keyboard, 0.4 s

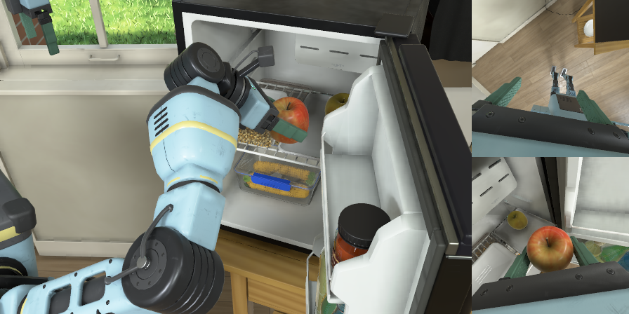R 72 503 723, 72 64 25, 33 0 -94, 73. L -456 475 1037, 0 100 0, 66 0 -75, 110. Camera 1906, -3 62 78, 100 4 0

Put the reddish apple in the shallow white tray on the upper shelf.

R> d43 f36 w65 q8 l1 x6
